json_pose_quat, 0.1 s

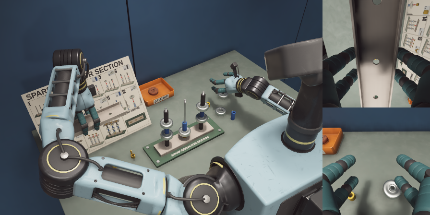R 627 -235 114, 90 7 -44, 8 -100 0, 57, tips 19 -37 131, 19 36 131, -19 37 131, -19 -37 131. L 495 364 276, 0 0 -100, 100 9 0, 50, tips 19 33 131, 19 -33 131, -19 -33 131, -19 33 130. Base. Camera -211 439 941, 67 -31 -68, -45 -89 -4
{"right": {"position": [0.627, -0.235, 0.114], "rotation": [0.019, -0.848, -0.034, -0.529], "gripper": 0.057, "thumb": [0.019, -0.037, 0.131], "index": [0.019, 0.036, 0.131], "middle": [-0.019, 0.037, 0.131], "ring": [-0.019, -0.037, 0.131]}, "left": {"position": [0.495, 0.364, 0.276], "rotation": [0.000, 0.674, 0.739, -0.001], "gripper": 0.050, "thumb": [0.019, 0.033, 0.131], "index": [0.019, -0.033, 0.131], "middle": [-0.019, -0.033, 0.131], "ring": [-0.019, 0.033, 0.130]}, "base": [0.000, 0.000, 0.000]}

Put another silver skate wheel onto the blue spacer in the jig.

{"right": {"position": [0.644, -0.266, 0.076], "rotation": [0.021, -0.847, -0.032, -0.529], "index": [0.019, 0.037, 0.131]}, "left": {"position": [0.494, 0.364, 0.278], "rotation": [-0.001, 0.674, 0.739, -0.001], "gripper": 0.035, "thumb": [0.019, 0.013, 0.126], "index": [0.018, -0.003, 0.121], "middle": [-0.020, -0.003, 0.122], "ring": [-0.020, 0.003, 0.120]}}
